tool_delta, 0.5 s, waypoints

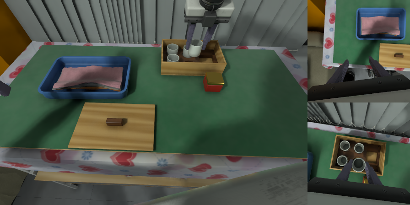R 158 329 514, 1 96 26, 100 0 -3, 48. L -387 258 223, -3 98 19, 99 0 16, 80. Base. Head -12 53. Camera 456, 0 80 60, 100 0 0

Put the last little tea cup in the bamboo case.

R500495502500500500493 L500500500 B500500500
